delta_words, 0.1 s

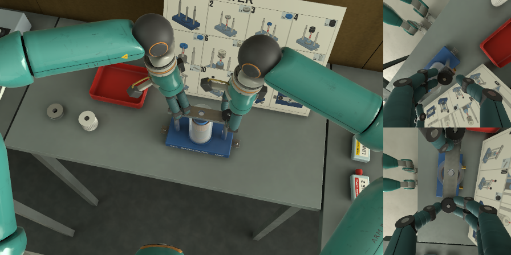R 86 740 361, -12 99 2, 7 -1 100, 19, tips 0 -18 144, 12 20 146, -12 18 146. L -40 738 394, 11 99 -2, -48 7 87, 33, tips 0 25 145, 12 -25 147, -12 -25 147. Base. Camera 905, 0 91 41, 100 0 0

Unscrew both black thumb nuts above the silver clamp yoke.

R left 1 up 1 tipaway 4 ccw 28 tipright 1 close 15t500524488i500475489m500478491 L right 1 tipaway 3 cw 26 tipright 1 open 1t500500500i500500500m500500500
